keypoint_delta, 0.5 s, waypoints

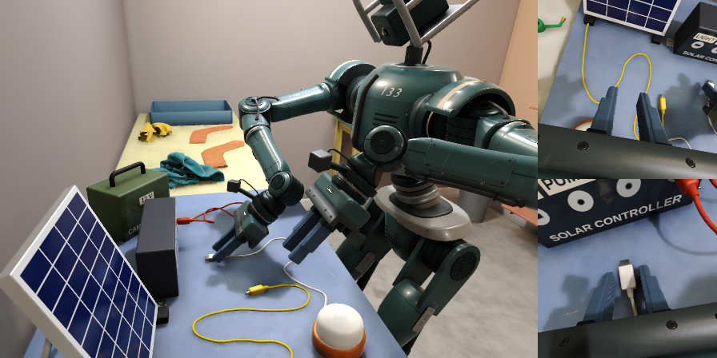R -101 469 704, -70 71 -10, -15 0 99, 30. L 48 324 497, -63 76 -15, -22 0 97, 25. Base. Camera 490, 1 38 92, 100 -2 0

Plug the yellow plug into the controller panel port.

R496508499500499500500499500
